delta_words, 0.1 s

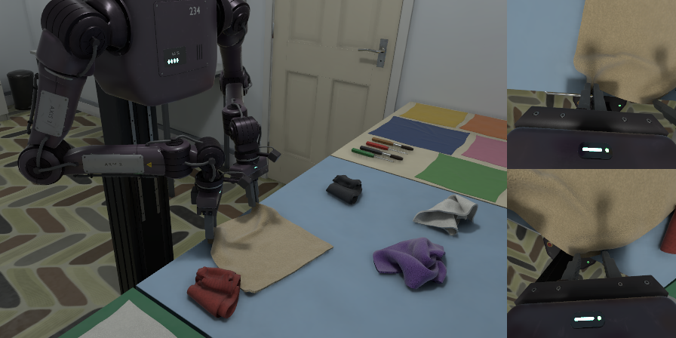R -97 609 880, 0 100 0, -6 0 -100, 41. L 12 602 1004, 14 98 -11, -61 -1 -79, 4. Base. Camera 1425, 1 45 90, 100 -2 0

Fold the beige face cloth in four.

R down 5 away 2 ccw 5 close 3 L right 0 tipaway 0 close 4 B500500500
